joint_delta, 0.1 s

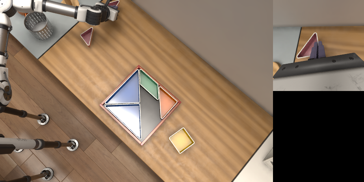R joints -40 103 103 100 127 64 -86, 908 -41 76, 71 14 -69, 20 -98 1, 2. Torso joints 523. Base. Camera 444 -572 1149, 18 15 -97, 64 -77 0

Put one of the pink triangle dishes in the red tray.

R497527466538468511520498 B500500500
